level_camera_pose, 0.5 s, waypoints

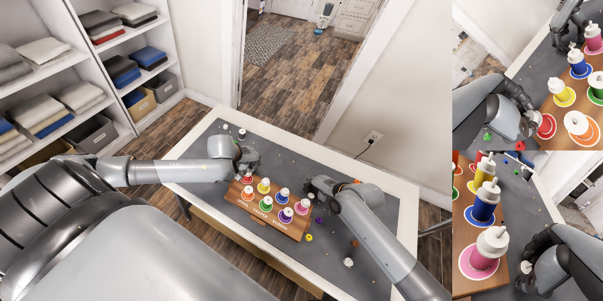R 330 693 310, -1 100 -1, -31 1 95, 29, tips 17 24 124, 26 70 125, 6 70 125, -13 40 67. L 82 622 381, 1 100 0, -83 1 -56, 16, tips 16 -31 124, 25 -64 124, 6 -63 125, -14 -43 57. Camera 723, 0 80 61, 100 0 0
R582673328499600499469501595029t500500500i500500500m500500500r500500500 L520655345501600500417501444016t500500500i500500500m500500500r500500500

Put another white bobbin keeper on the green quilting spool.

R582673328499600499470500595013t500508500i500491500m500490500 L520655345501600500418501443023t500503500i500496500m500497500
